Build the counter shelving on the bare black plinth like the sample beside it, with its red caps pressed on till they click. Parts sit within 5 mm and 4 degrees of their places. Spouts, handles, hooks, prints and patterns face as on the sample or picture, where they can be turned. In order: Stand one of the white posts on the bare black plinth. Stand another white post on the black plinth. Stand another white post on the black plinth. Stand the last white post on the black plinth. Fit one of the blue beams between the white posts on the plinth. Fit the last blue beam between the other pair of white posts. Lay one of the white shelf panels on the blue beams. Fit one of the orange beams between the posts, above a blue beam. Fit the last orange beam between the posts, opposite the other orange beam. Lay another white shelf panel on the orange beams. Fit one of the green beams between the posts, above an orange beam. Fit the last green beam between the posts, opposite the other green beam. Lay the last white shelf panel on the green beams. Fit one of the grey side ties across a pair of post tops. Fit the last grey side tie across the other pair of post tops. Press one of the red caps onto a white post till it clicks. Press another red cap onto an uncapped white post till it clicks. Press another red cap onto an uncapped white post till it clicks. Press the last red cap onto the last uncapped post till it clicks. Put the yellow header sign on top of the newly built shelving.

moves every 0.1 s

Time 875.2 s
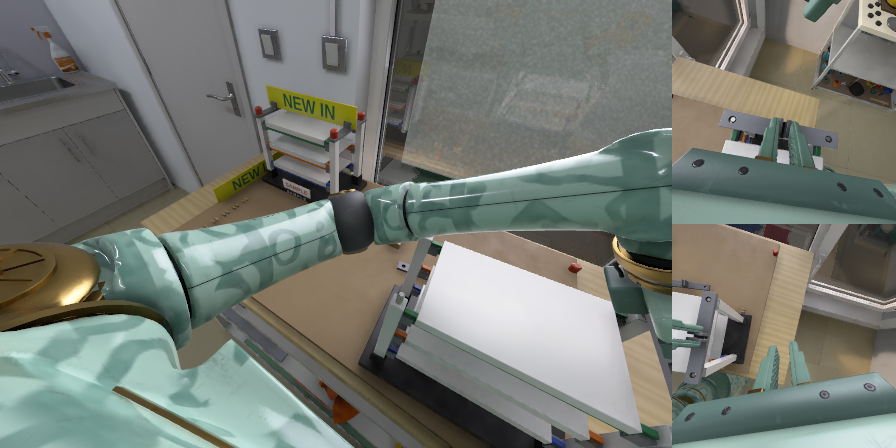C545 R622552253523590536597481485015e625543176 L592568271556577468451499413014e505562315 E534545

L500507500
L500508500
L499506499
L499503499
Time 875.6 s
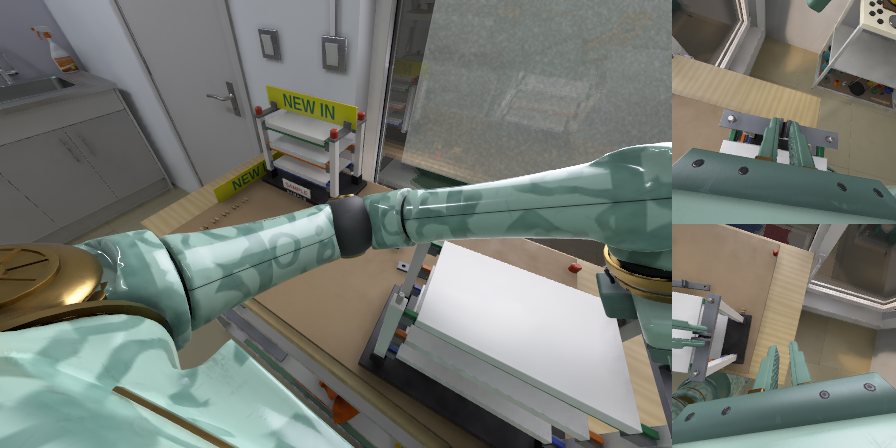C545 R622552253523590536597481485015e625543176 L592571271556577468451499413014e504564315 E534545

hold
hold
L500500500500500500518
hold
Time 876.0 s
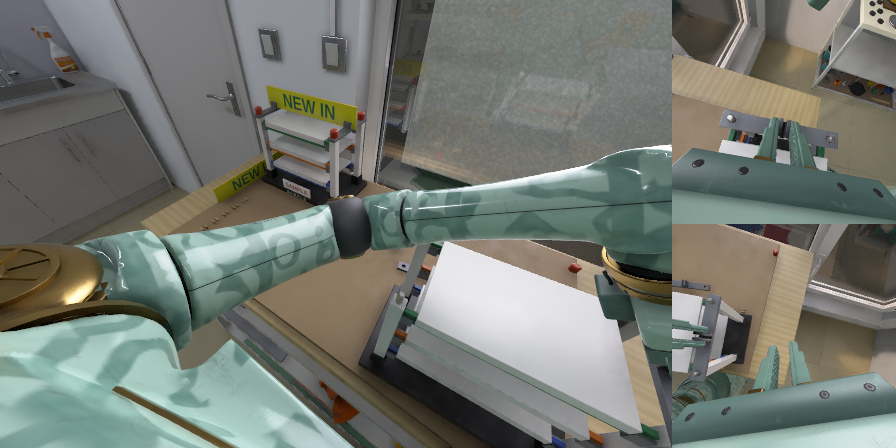C545 R622552253523590536597481485015e625543176 L592572271556577468451500413030e504564315 E534545

hold
hold
L499495499
L499486499
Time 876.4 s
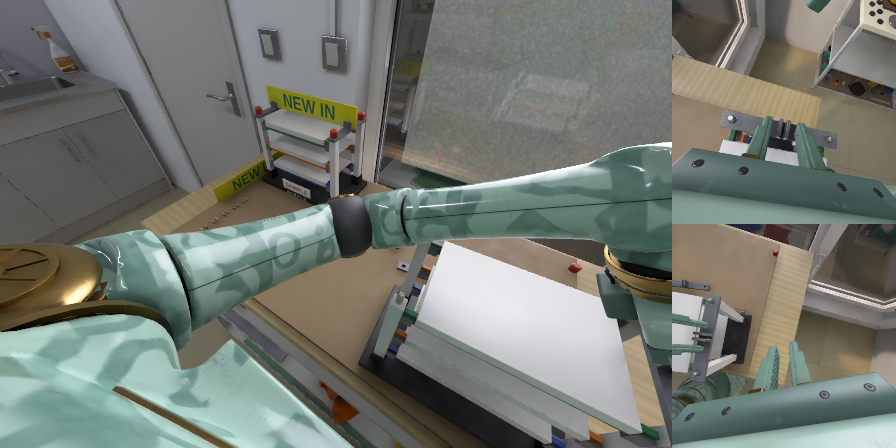C545 R622552253523590536597481485015e625543176 L592570271556577468451500413032e504564315 E534545

L500477502
L502471507
L505472519500500501500
L509479536501499503500
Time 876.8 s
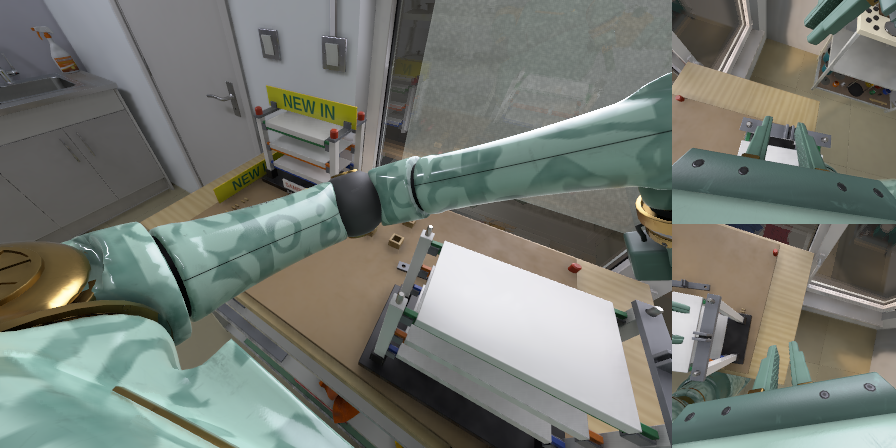C545 R622552253523590536597481485015e625543176 L593559277555577468451499413032e506555317 E534545

L510488549502499504500
L508496553502499504500e500487503
L502499554503499504510
L495500555503499504500
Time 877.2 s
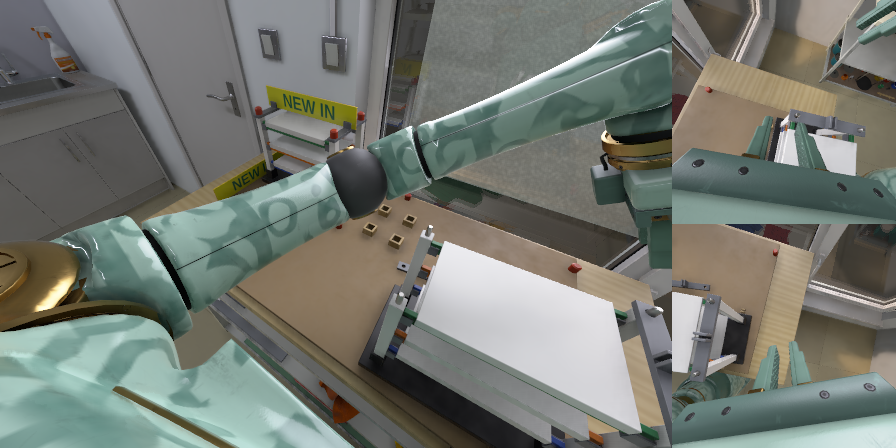C545 R622552253523590536597481485015e625543176 L595558300549582471452499413042e506548319 E534545

L487503554503498504500
L480508551503498504500
L476517545503499504500
L474529537502499504500
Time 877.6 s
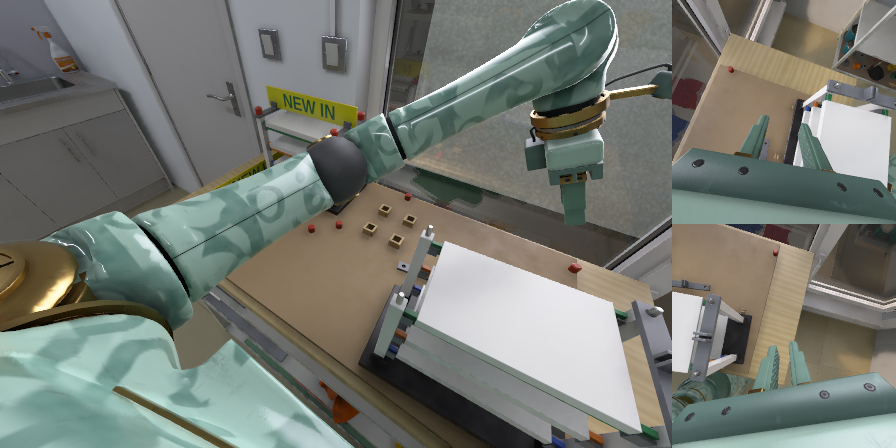C545 R622552253523590536597481485015e625543176 L587563321545586475453499412042e499547325 E534545

L474538529502498505500
L475545523503498505500
L476547518503499504500
L477548514502499504500
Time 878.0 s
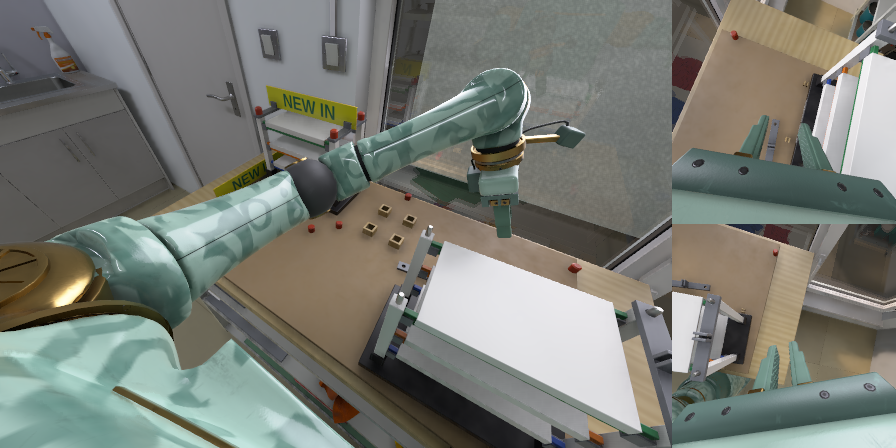C545 R622552253523590536597481485015e625543176 L576583331540590479455499411042e489558330 E534545

L478550513502499505500
L478550512503499505500e482529497
L478549511503499504500
L480548510502499504500
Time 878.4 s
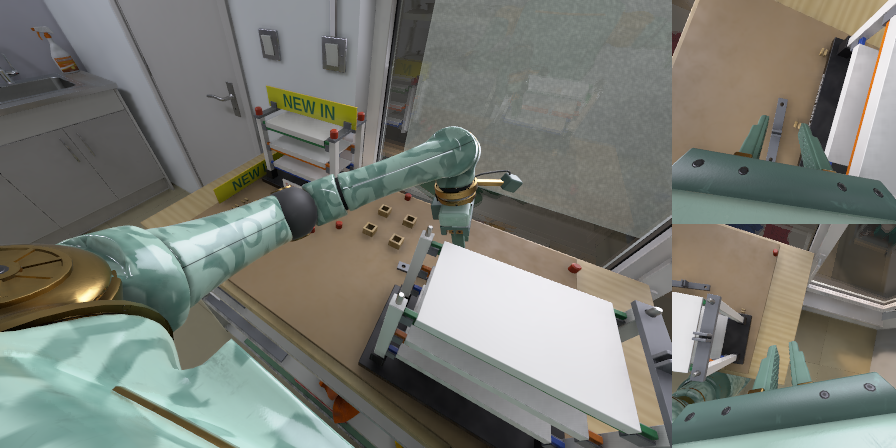C545 R622553253523590536597481485015e625543176 L566606336534593483457499410042e481570329 E534545

L483546509502499504500
L487538507
L491528504501499501500
L496517502
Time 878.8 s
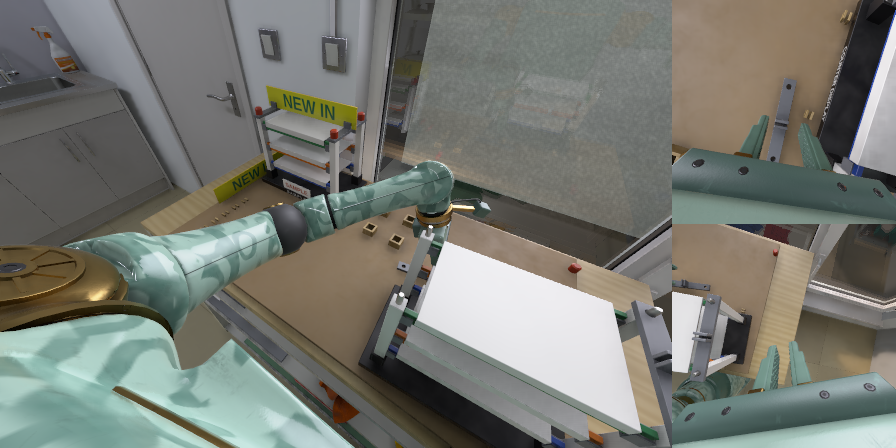C545 R622553253523590536597481485015e625543176 L561621338531594485458499409042e476578327 E534545

L498512500
L499510500
L499507500
hold
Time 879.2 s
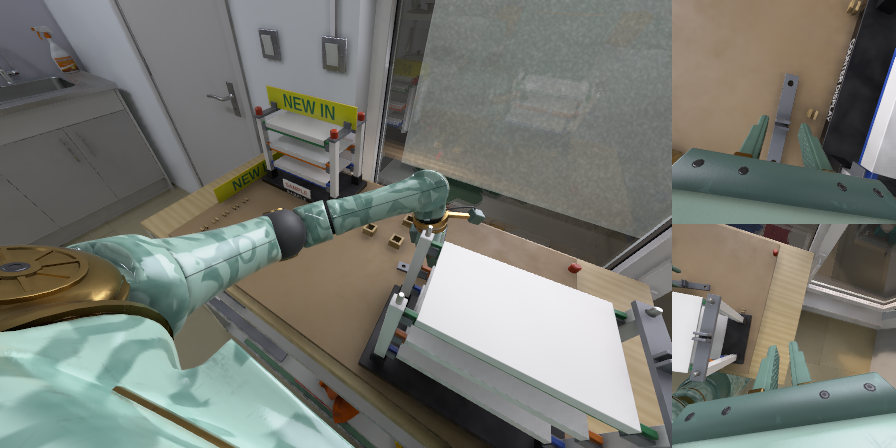C545 R622553253523590536597481485015e625543176 L561625339531594485458500409042e475580326 E534545

hold
hold
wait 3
L500507500
L500514500
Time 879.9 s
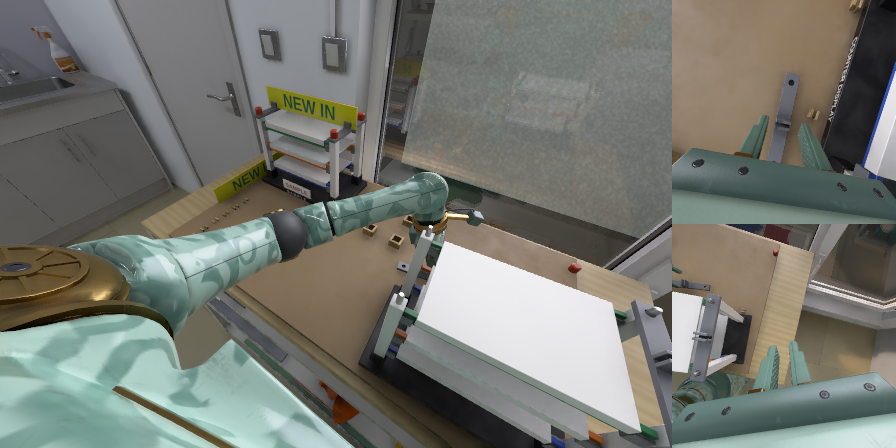C545 R622553253523590536597481485015e625543176 L561627339531594485458500409042e475581325 E534545

L499517499
L499516500
L499514500500501500500
L500511500
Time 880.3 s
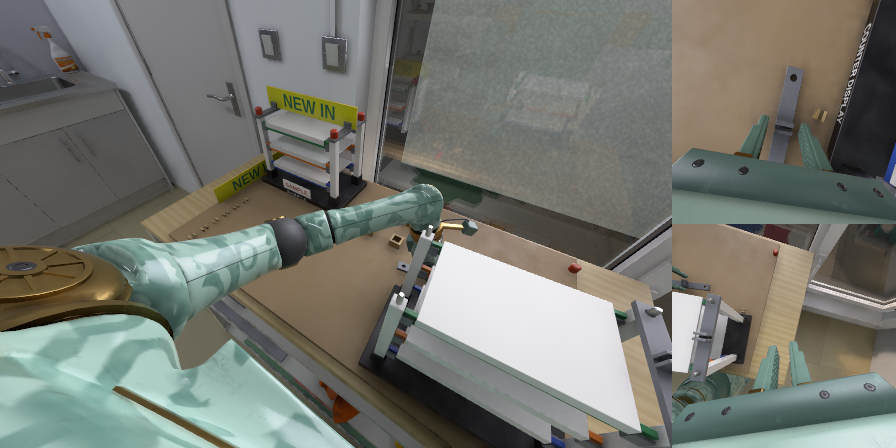C545 R622553253523590536597481485015e625543176 L560634339530594485457499410042e476583323 E534545

L500506500
hold
hold
L499500499500500500460
L499500499500500500460
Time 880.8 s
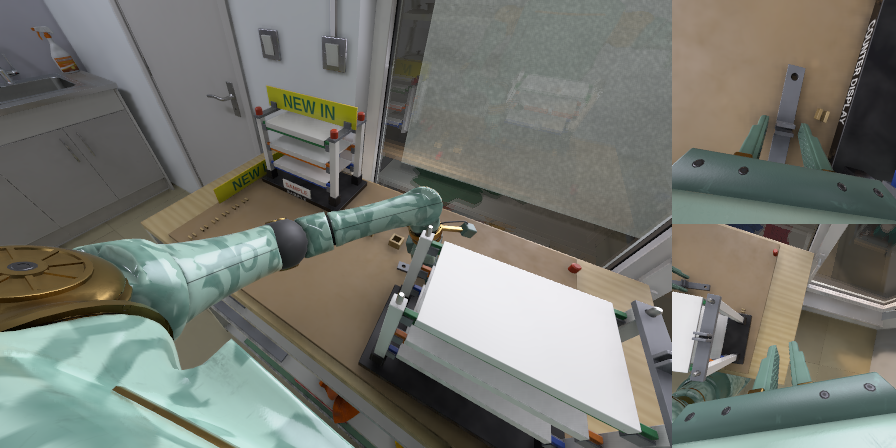C545 R622553253523590536597481485015e625543176 L560635339530594485457499410031e476584323 E534545

L500500500500500500469
hold
hold
hold
L500492500
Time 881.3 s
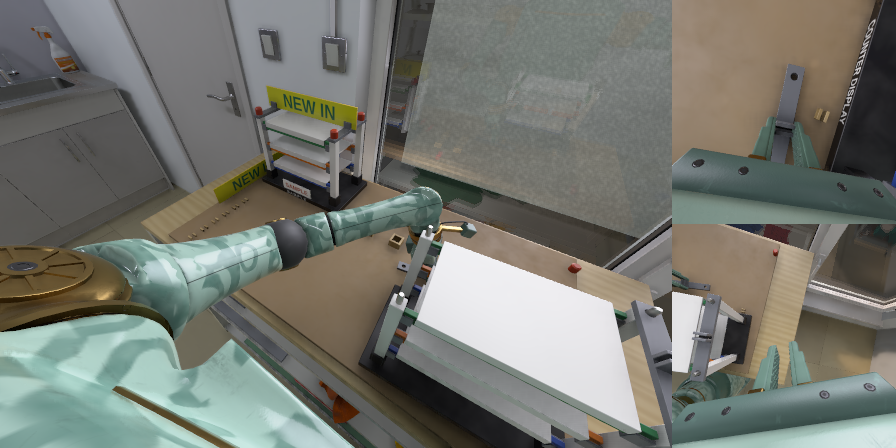C545 R622553253523590536597481485015e625543176 L560635339530594485457499410023e476584323 E534545

L500483500500499500500
L500474500500497501500
L499468500500495502500
L499460501500489502500
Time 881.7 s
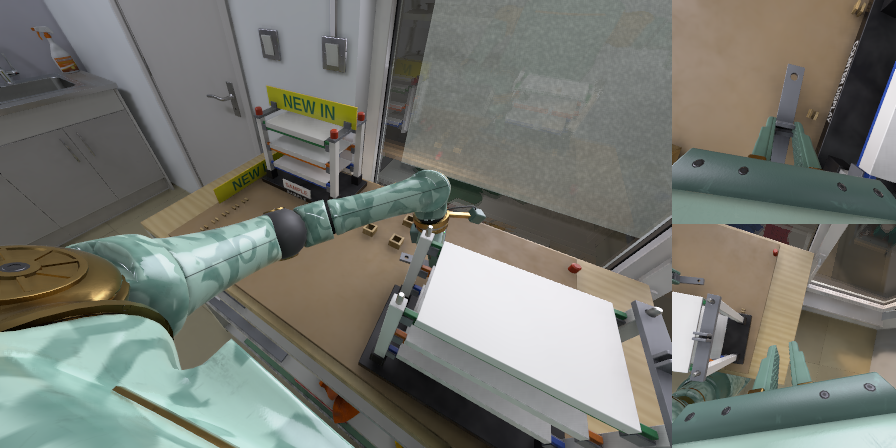C545 R622553253523590536597481485015e625543176 L560624339530594486461499408023e475580326 E534545

L499454501500483503500
L499450501500479504500
L500449501500478504500
L500449501500478503500
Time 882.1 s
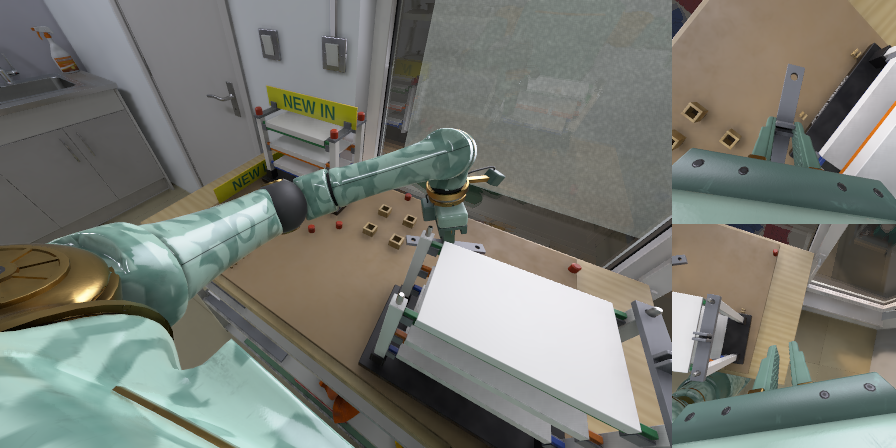C545 R622553253523590536597481485015e625543176 L561603340528596496490499401023e476569332 E534545

L499447501500478502500e507465511
L498447501500478502500e507463509
L497447499500477502500e506460508
L493449495501477501500
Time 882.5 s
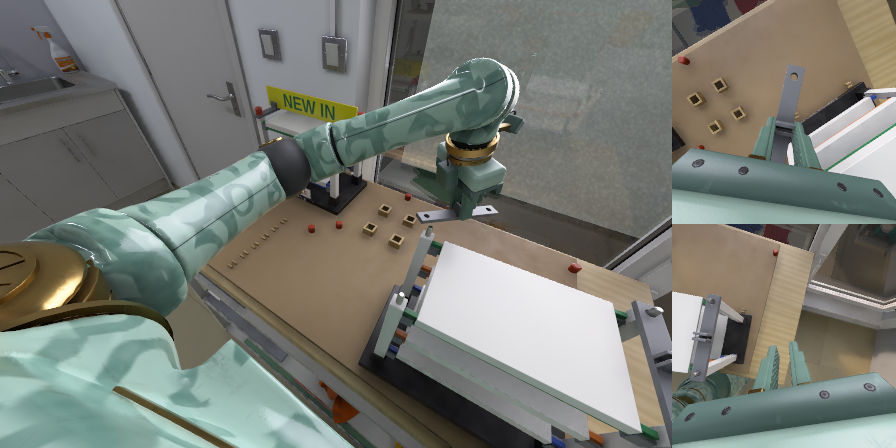C545 R622552253523590536597481485015e625543176 L560577340525597507528500404023e479552336 E534545

L489450489501477500500
L482457481501478499500
L476466474501478499500
L470477468501478499500
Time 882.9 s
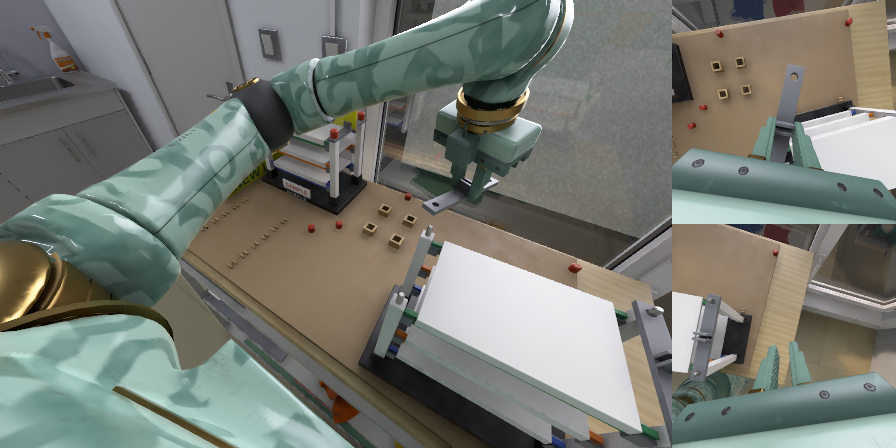C545 R622552253523590536597481485015e625543176 L552560331523596518558501419023e474533339 E534545

L467487463501477499500e483467501
L466496461501477498500
L467501462501479498500
L470506468501482498500
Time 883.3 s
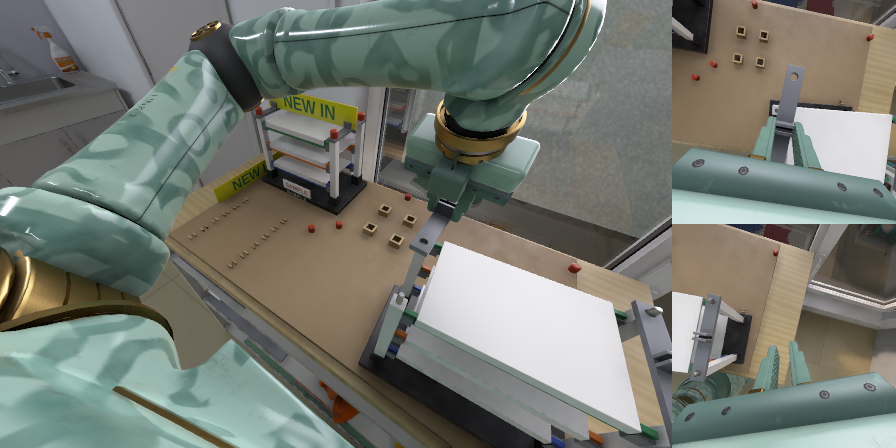C545 R622552253523590536597481485015e625543176 L538558315519594527581500441023e467519338 E534545

L476509474501486498500
L483512481500492499500e498494499
L490513488499497500500
L494512493
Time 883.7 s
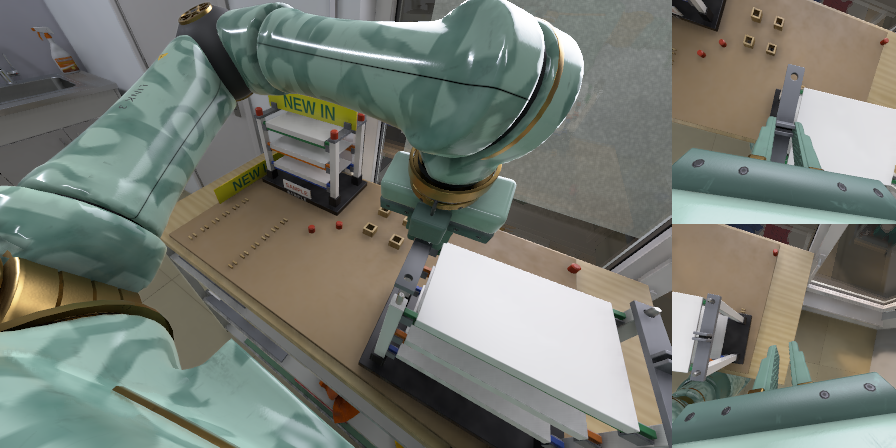C545 R622553254523590536597481485015e625543176 L531564308518594530587499450023e466515338 E534545

L497511495
L499509498
L500507499
hold
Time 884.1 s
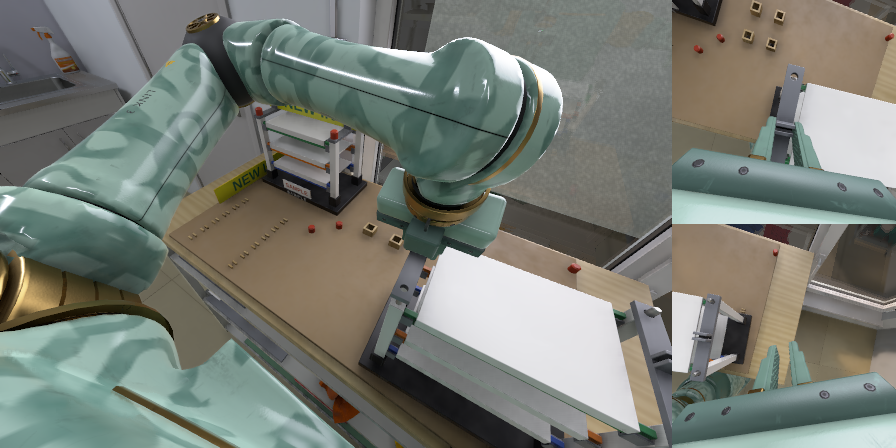C545 R622553254523590536597481485015e625543176 L531567307518594529587499450023e467517338 E534545

hold
hold
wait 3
L499502500
L499504500501501499500
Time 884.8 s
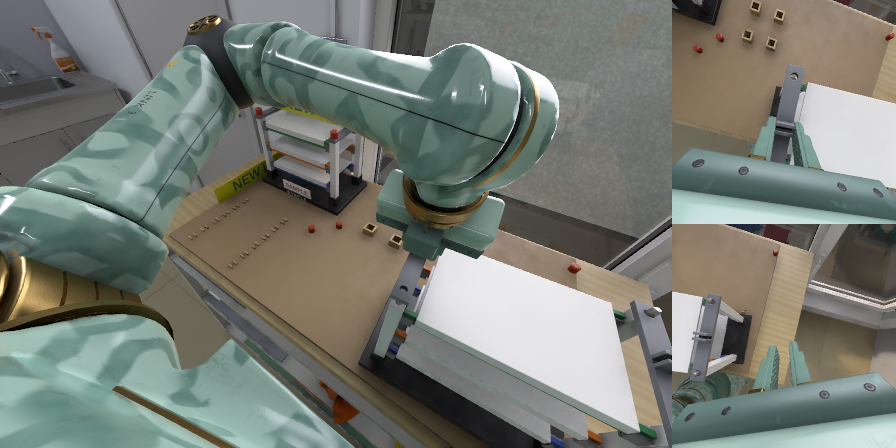C545 R622553254523590536597481485015e625543176 L531568307518594530587499450023e467518338 E534545

L500504500
L500503499500500500500
L500503499
L500503500
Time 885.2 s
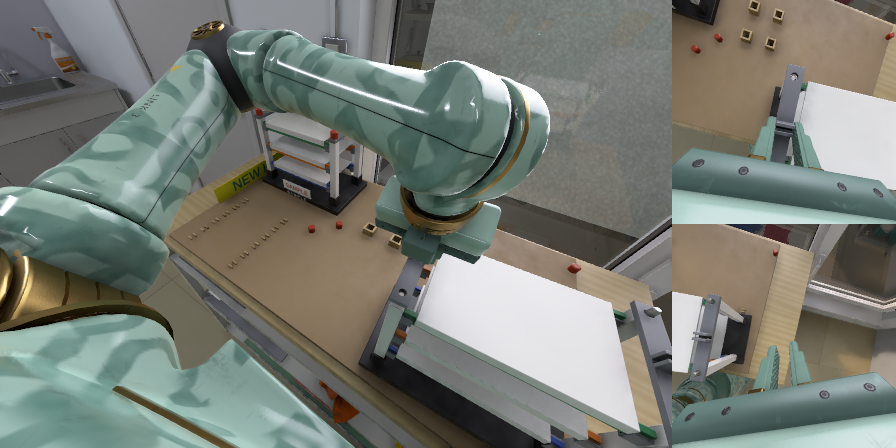C545 R622553254523590536597481485015e625543176 L531570307519594530586499450023e467519339 E534545

L499503500
L499503500
hold
hold
hold
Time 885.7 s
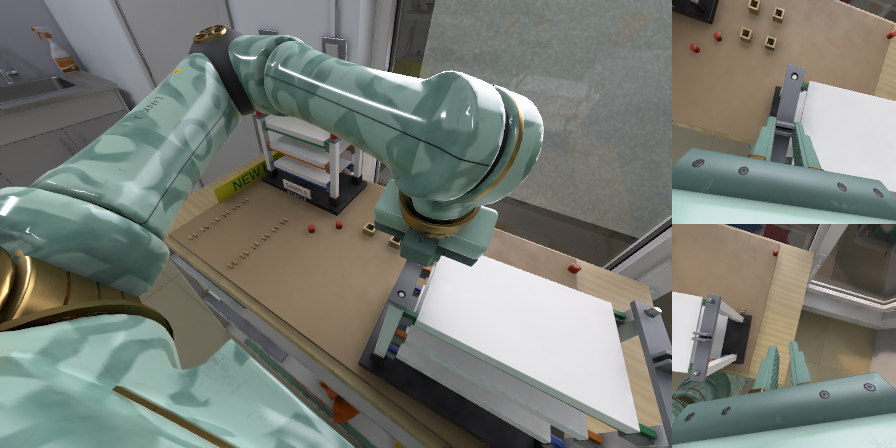C545 R622553254523590536597481485015e625543176 L531571307518594530586499450023e467520339 E534545

L500503499
L500506499
L499507500
L499507500
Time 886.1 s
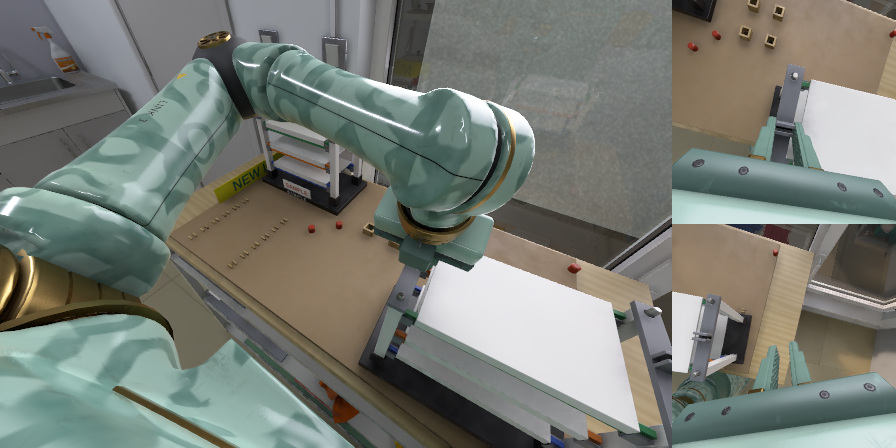C545 R622553254523590536597481485015e625543176 L531573307518594530586499450023e467521339 E534545

Le501506501
hold
hold
hold
L500501499500500500510
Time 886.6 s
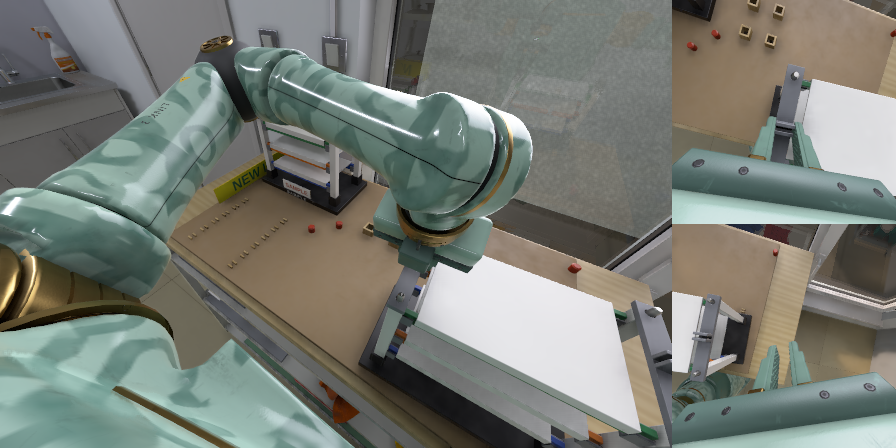C545 R622553253523590536597481485015e625543176 L531574307518594530586499450023e467523339 E534545

L500501499500500500509
L500500500
hold
L499498500
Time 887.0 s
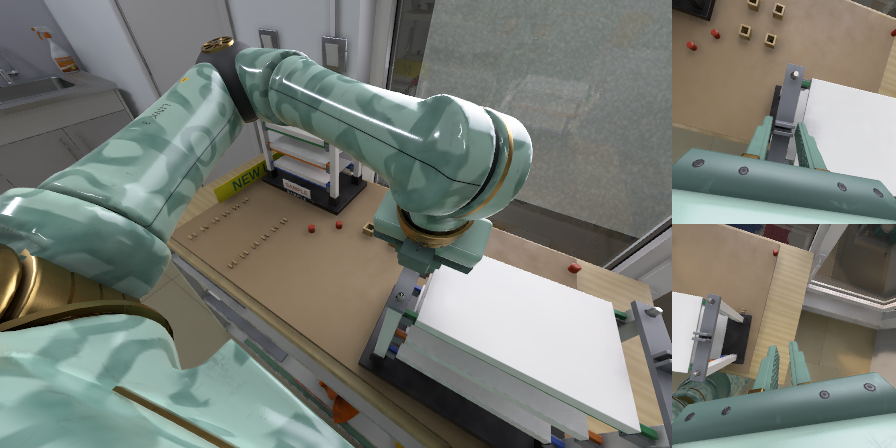C545 R622553253523590536597481485015e625543176 L531574307518594530586499450032e468523339 E534545

L500491500
L500482500
L497475503
L494471508500501500500e485485499
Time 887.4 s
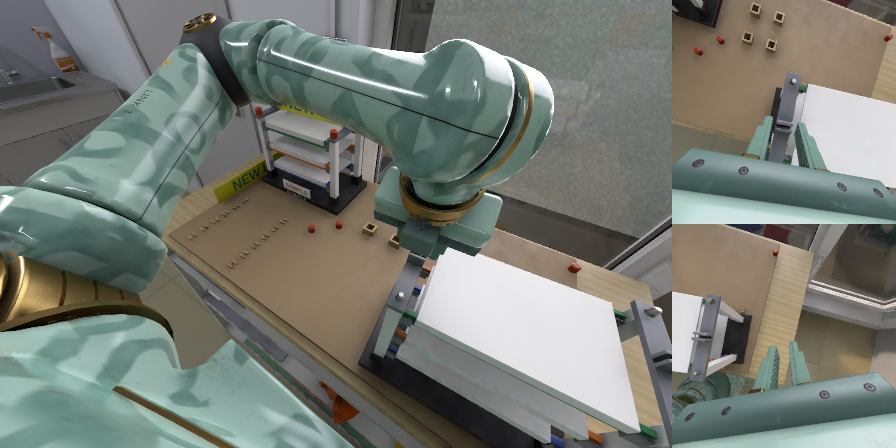C545 R622553253523590536597481485015e625543176 L530565308519594530586499449032e466517338 E534545

L485476522499505502500e472499504
L477484535498508505500e461511508
L472491543498510506500
L470497544498510506513
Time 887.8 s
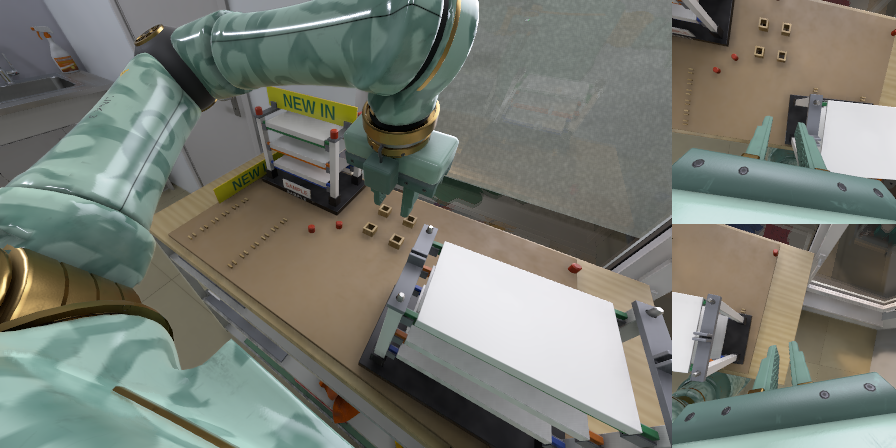C545 R622552253523590536597481485015e625543175 L520559323516595525579503439033e451520340 E534545

L471500544498510505500
L472501544498510505500
L471504545498511505500
L471507544498511505500e473522497
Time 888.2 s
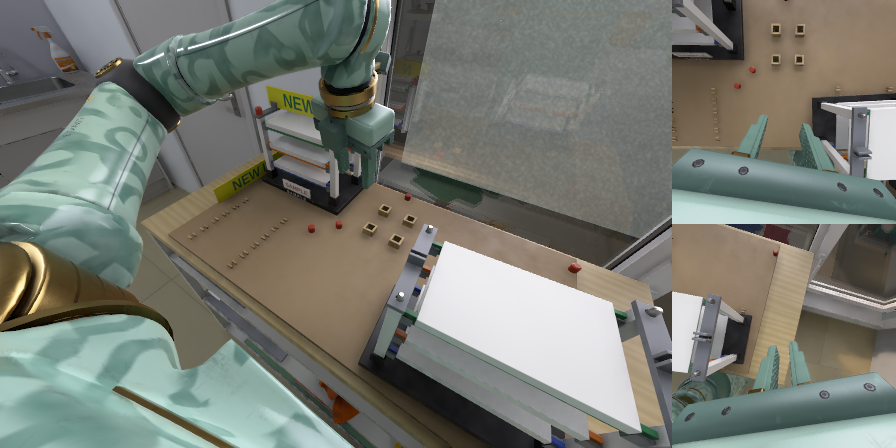C545 R622552253523590536597481485015e625543176 L507560343512597519568506427045e434528340 E534545

L472513542498510505500
L474520540498510505500
L475528538498511504500
L477534534498511504500
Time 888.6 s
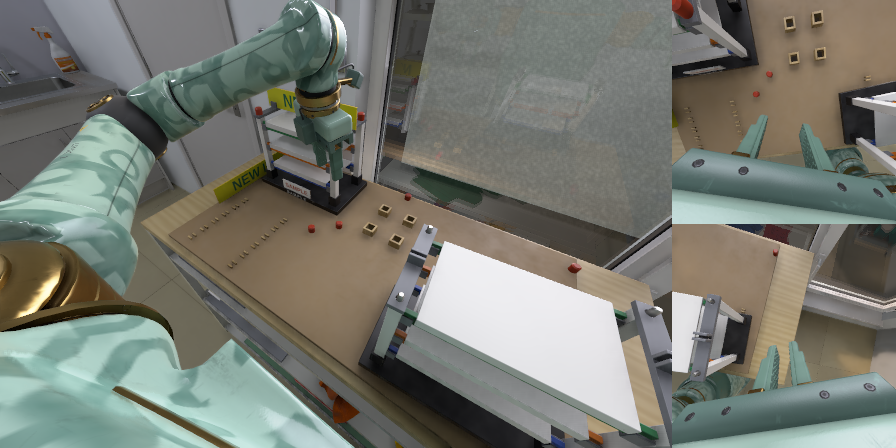C545 R622553253523590536597481485015e625543176 L497569358509599514556507418045e425538339 E534545

L481539528498510504500
L485542524498510504500
L487546521497511504500
L488548519497511503500
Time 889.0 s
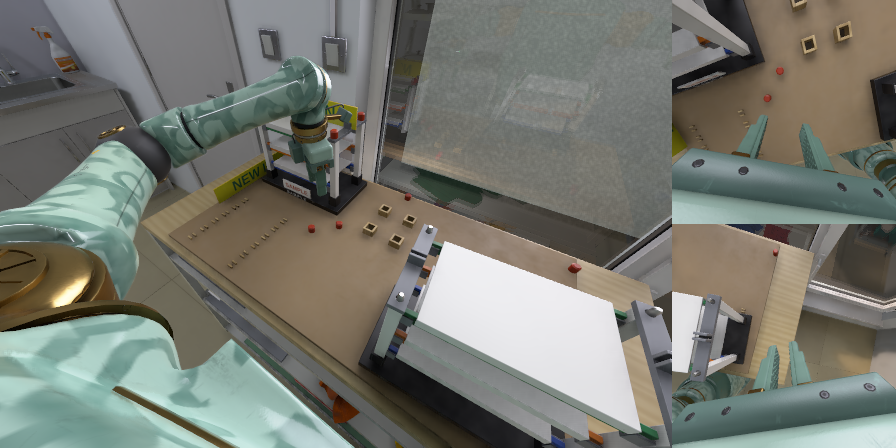C545 R622552253523590536597481485015e625543176 L488590371504600507540505408045e422548337 E534545

L488549518497511503500
L488549517498511503500
L490548515498511502500e506526496
L492546513497510502500
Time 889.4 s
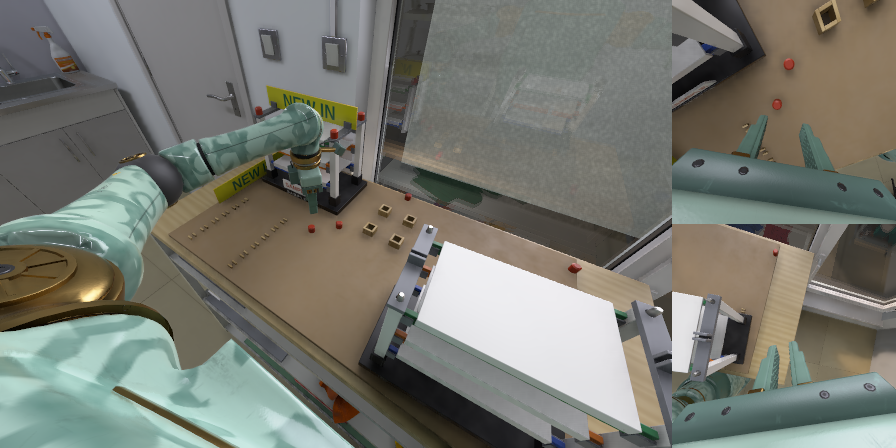C545 R622552253523590536597481485015e625543176 L483611378500600501524501403045e423559335 E534545

L494538510498506501500
L496529506500503501500
L498520503
L500513501500501500500
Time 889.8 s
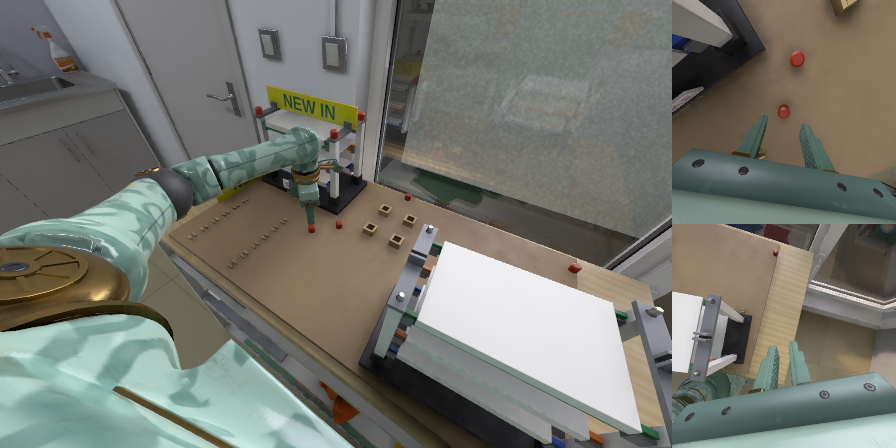C545 R622552253523590536597481485015e625543176 L481622380499600500520500402045e426565334 E534545

L501511501
L500509501
hold
hold
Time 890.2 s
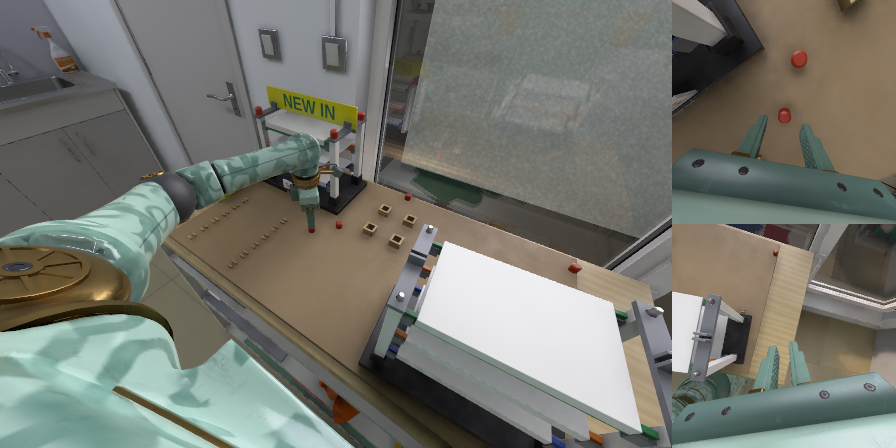C545 R622552253523590536597481485015e625543176 L481626381499600500519500402045e427566334 E534545

hold
hold
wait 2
L500507500
L500515500
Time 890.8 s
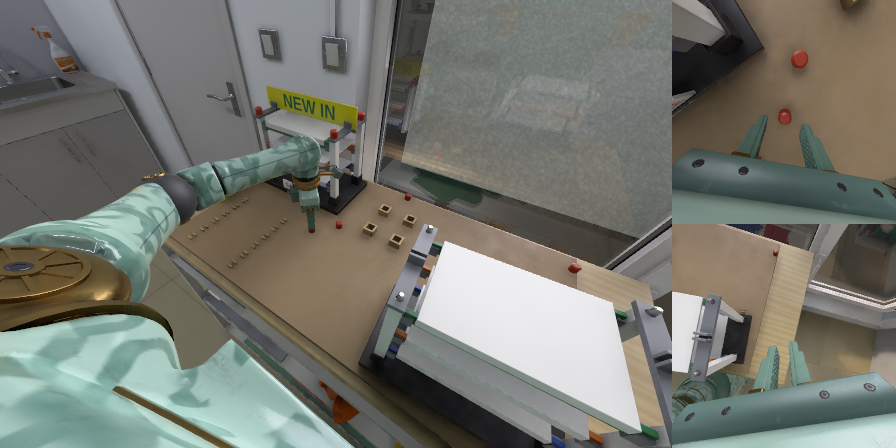C545 R622552253523590536597481485015e625543176 L481628381499600500519500402045e427567334 E534545

L501517499
L501516499
L500514499
L499511500
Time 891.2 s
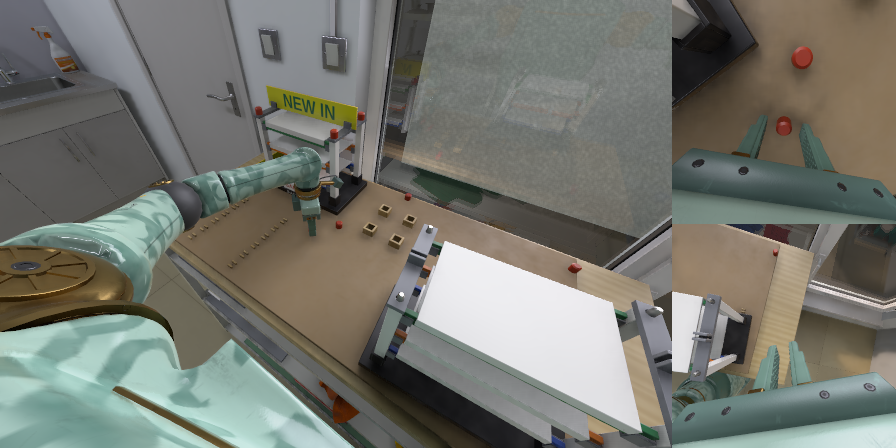C545 R622552253523590536597481485015e625543176 L481635380499600500519500402045e428570333 E534545

L500506500
hold
hold
L500499500501500500460
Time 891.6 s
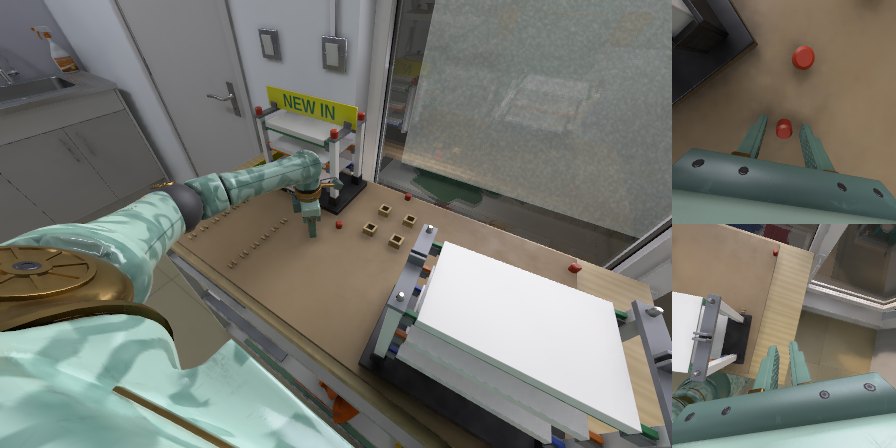C545 R622552253523590536597481485015e625543176 L481636380499600500519500402044e429571332 E534545

L499499500501500500460
L499499499500500500469
L500500499
hold
hold
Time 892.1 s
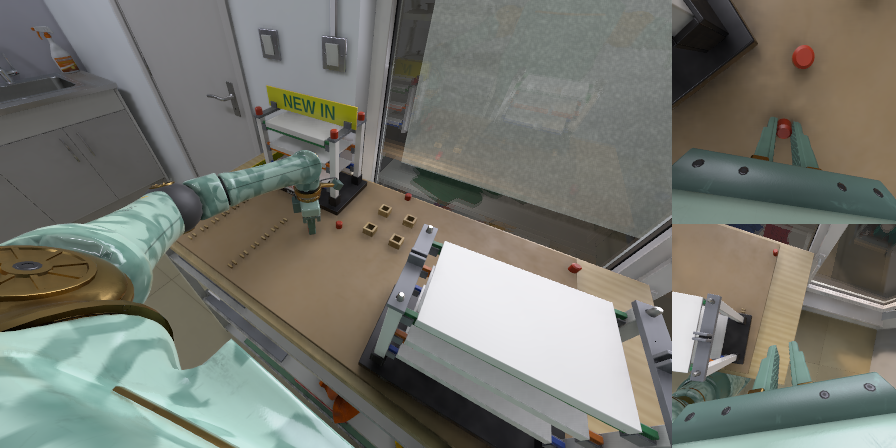C545 R622552253523590536597481485015e625543176 L481636380499600500519501402019e428571332 E534545

L500491500
L501481500
L503472496500498500500
L507466491500495500500
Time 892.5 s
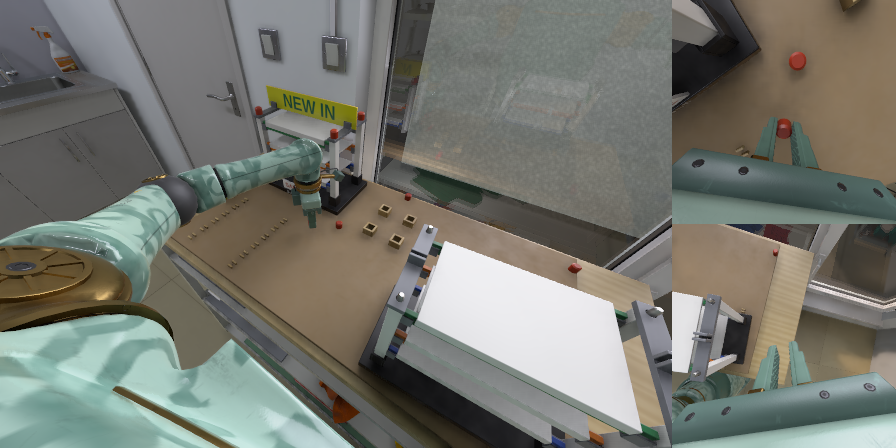C545 R622552253523590536597481485015e625543176 L482626379499600501521501402019e427568333 E534545

L515463483499491500500
L523462476499488500500
L528463471499487500500
L530464468499487500500
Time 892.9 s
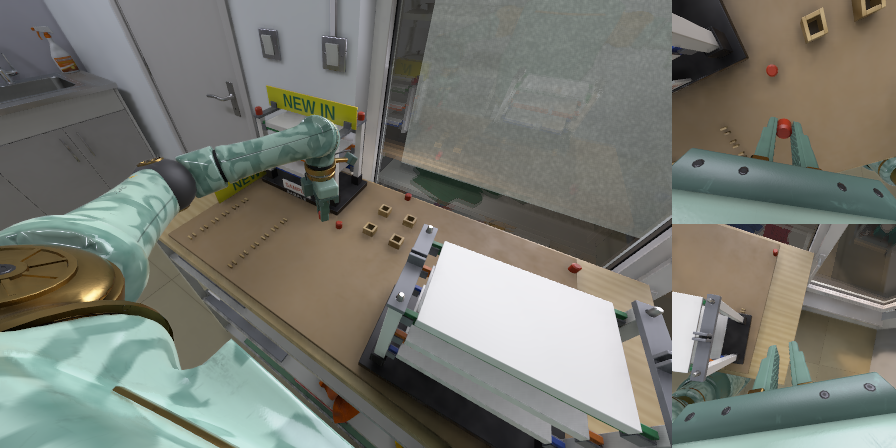C545 R622552253523590536597481485015e625543176 L493610369500600501538501408019e428561336 E534545

L530465468499486500500
L530466469500486500500
L530466468499487500500
L530466468499487500500
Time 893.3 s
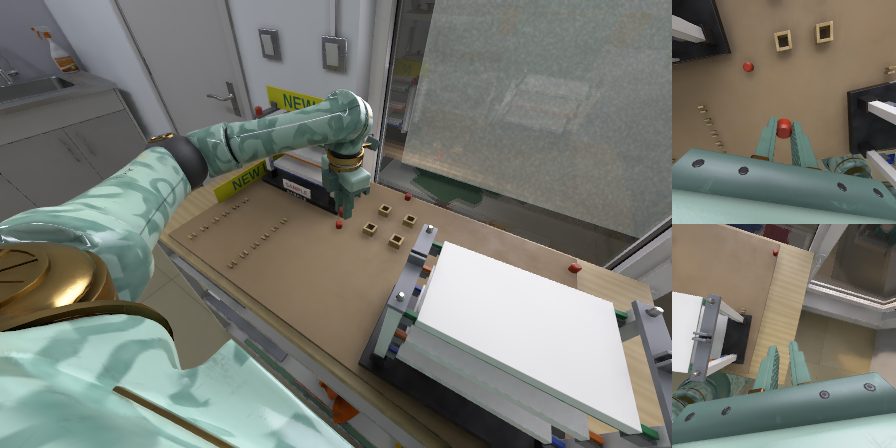C545 R622552253523590536597481485015e625543176 L506595355500600500556500417019e435553340 E534545

L531465468499487500500
L531465468499487500500
L530466468500487500500
L529466469500486500500e531473502
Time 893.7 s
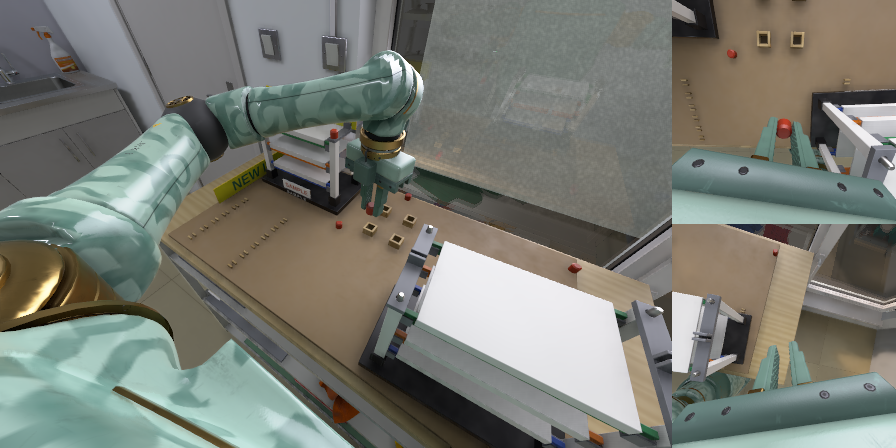C545 R622552253523590536597481485015e625543176 L520580342500600501572501430019e447540343 E534545

L530465469500486500500
L530467469499487500500
L529469469499488499500
L527473471500489499500
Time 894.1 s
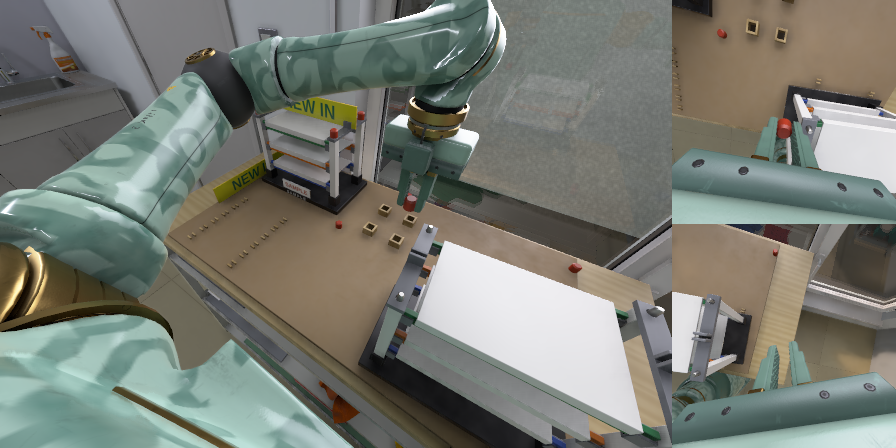C545 R622552253523590536597481485015e625543176 L533565328500600500584500446019e461526341 E534545

L521484477500493499500
L515496483500496500500
L509505491
L504509496
